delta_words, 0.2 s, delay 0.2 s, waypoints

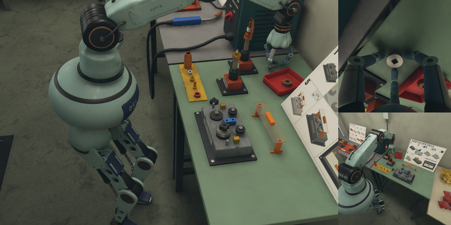R 432 810 1178, 0 100 -1, 42 -1 -91, 50, tips 0 -33 146, 28 17 147, -28 16 147. Base. Camera 828, 0 68 73, 100 0 0

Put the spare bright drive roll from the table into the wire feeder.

R down 1 tipaway 0 close 11t500509500i496497500m504498500 B499500500
